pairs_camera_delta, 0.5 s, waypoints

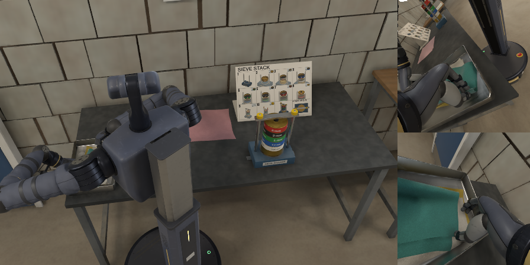R -480 86 1820, 4 73 68, -82 -37 44, 56, tips 15 11 124, 24 81 125, 7 83 125, -10 40 66, -21 39 60. L -564 225 1650, 5 72 69, -99 13 -6, 0, tips 15 -28 123, 20 -44 123, 5 -42 123, -10 -43 56, -22 -42 51. Base. Camera 1324, -3 -72 -69

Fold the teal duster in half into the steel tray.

R: position x=-2 y=+0 z=+3 rotation rx=+0.1 ry=+0.2 rz=-0.2 grip=+9 thumb thumb_x=+0 thumb_y=-3 thumb_z=+0 index index_x=+0 index_y=+9 index_z=+1 middle middle_x=+0 middle_y=+2 middle_z=+0 ring ring_x=+0 ring_y=+0 ring_z=+0 little little_x=+0 little_y=+0 little_z=+0 | L: position x=+0 y=+0 z=+0 thumb thumb_x=+2 thumb_y=-19 thumb_z=-6 index index_x=-1 index_y=+8 index_z=-4 middle middle_x=-1 middle_y=+5 middle_z=-4 ring ring_x=+0 ring_y=+0 ring_z=+0 little little_x=+0 little_y=+0 little_z=+0 | base forward=+0 left=+0 turn_left=+0.0
